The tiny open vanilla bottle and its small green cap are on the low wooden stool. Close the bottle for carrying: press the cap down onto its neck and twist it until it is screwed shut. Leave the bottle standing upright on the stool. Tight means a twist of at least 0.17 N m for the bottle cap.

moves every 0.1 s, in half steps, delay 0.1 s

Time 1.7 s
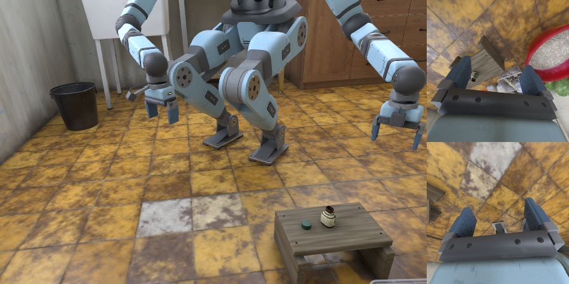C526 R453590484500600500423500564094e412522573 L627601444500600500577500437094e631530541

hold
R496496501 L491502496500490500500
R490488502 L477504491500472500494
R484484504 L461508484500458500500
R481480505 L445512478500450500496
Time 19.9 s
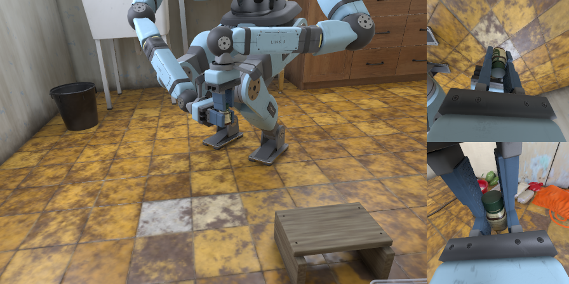C526 R507580451567510426426500433029e432512549 L504571454500600500428500430025e602526477

L500500502500564500500
R500500500 L500500502500552500500
L502500500500530500500
hold
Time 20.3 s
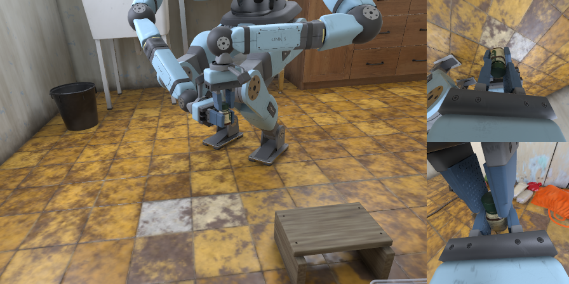C526 R507580451566510425425500434030e432513550 L504571454500600499405500467026e603521471

hold
hold
R500500500500496500516
hold
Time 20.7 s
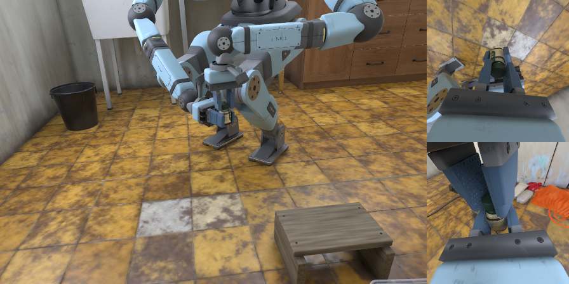C526 R507580451566510426425500434030e432513550 L504571454500600500404500471026e603521471

hold
R500498502
R500498502500498500540 L508500492
R500500500500500500540 L527500473
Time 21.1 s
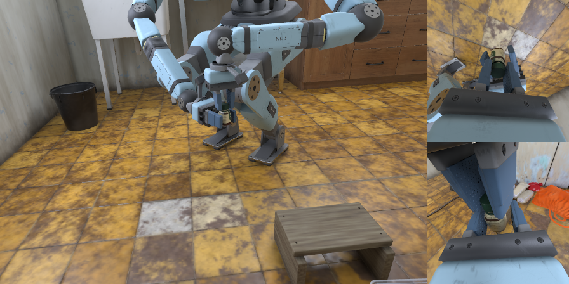C526 R507580451567510426426500433046e432512549 L505572454500600500404500473026e603520471

R500500500500500500528 L551506453500500500500
R500500500 L575518437500502500500
L593528433500504500500
L599536433500504500500e565460505
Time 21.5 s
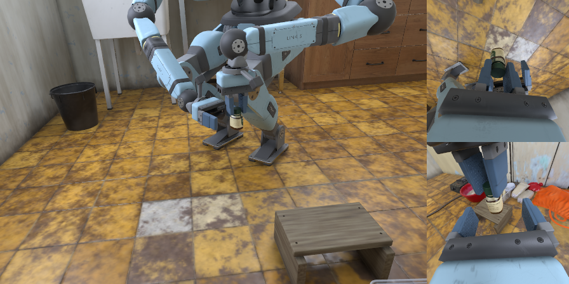C526 R507580451567510426426500433086e432512549 L515574445500600500404500473026e612515469

L602544437500504500500e558464509
L601552441500506500500
L599560448500506500500
L597568450498506500500
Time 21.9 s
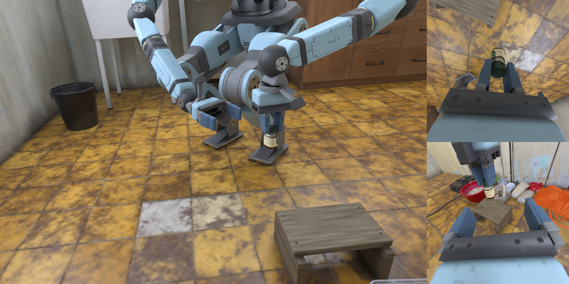C526 R507580451567510426426500433094e432512549 L538583431500600500403500477026e624506471

L592576456498506500500
L587582461500506498500
L580590463500504498500
L571600469500504500500
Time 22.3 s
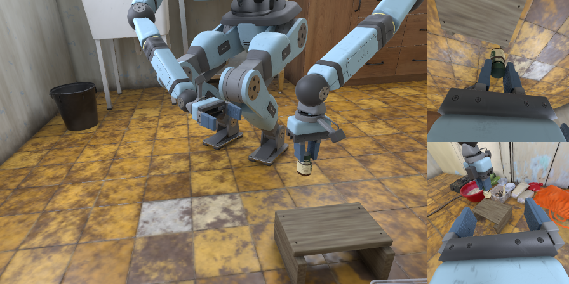C526 R507580451567510426426500433094e432512549 L559600421500600500402500482026e629504473

L558608478500504500500
L543612484498504500500
L528604489498504500500
L513580495
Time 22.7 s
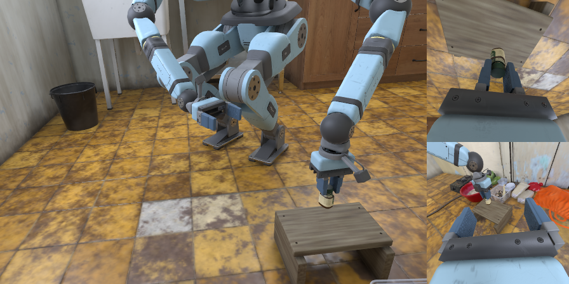C526 R507580451567510426426500433094e432512549 L573624415500600501401500485026e621514476

L502552500
L498528499
L498512500
hold
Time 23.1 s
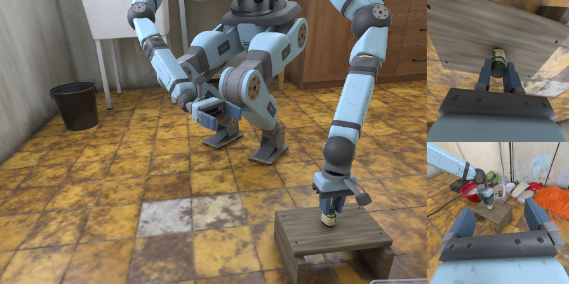C526 R507580451567510426426500433094e432512549 L575637414500600500401500486026e612522477

hold
L498504500
hold
L498502500500500500500
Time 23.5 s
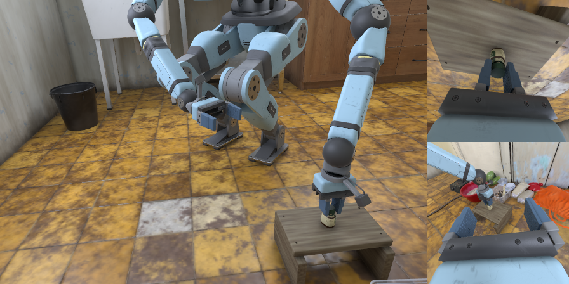C526 R507580451567510426426500433094e432512549 L575637414500600500401500486026e611522477

hold
hold
L500504500500500500520
hold
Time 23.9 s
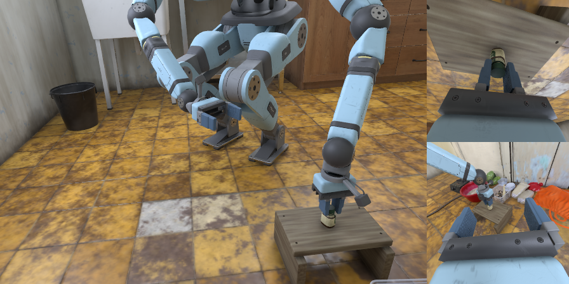C526 R507580451567510426426500433094e432512549 L575637414500600500401500486026e611522477

hold
hold
hold
hold
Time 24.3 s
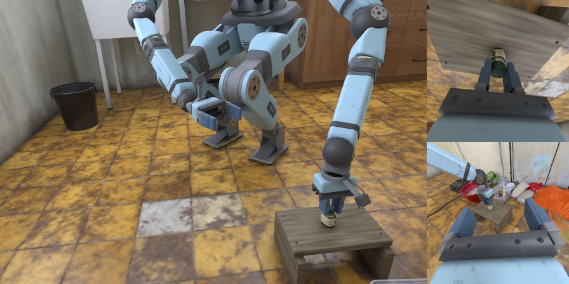C526 R507580451567510426426500433094e432512549 L575637414500600500401500486026e611522477

hold
L498498500
L500490500500500500540
L500472500500500500540
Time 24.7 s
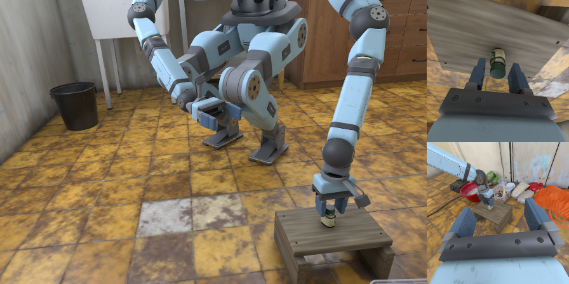C526 R507580451567510426426500433094e432512549 L574638415500600500401500486046e611522477

L500450500500500500528
L500428500
L500420500
L500424500
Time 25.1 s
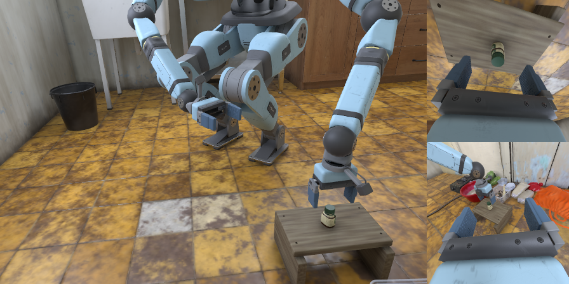C526 R507580451567510426426500433094e432512549 L574627415500600500401500486094e619516476

L500444498
L500474500
hold
L500502500
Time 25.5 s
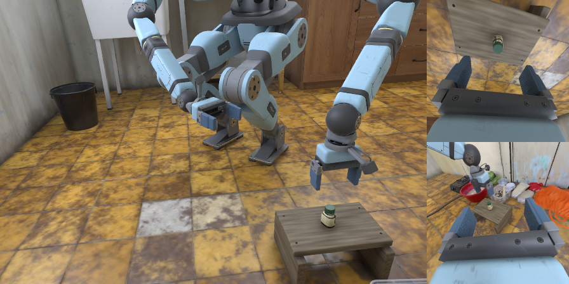C526 R507580451567510426426500433094e432512549 L575615414500600500401500486094e627508475

hold
hold
hold
hold
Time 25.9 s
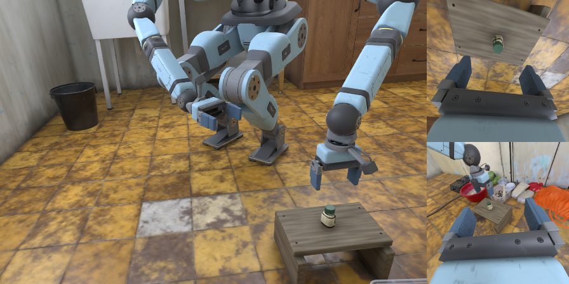C526 R507580451567510426426500433094e432512549 L575615414500600500401500486094e627508475

hold
hold
hold
hold
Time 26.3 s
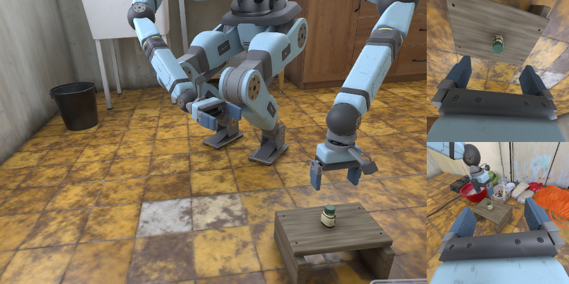C526 R507580451567510426426500433094e432512549 L575615414500600500401500486094e627508475

done
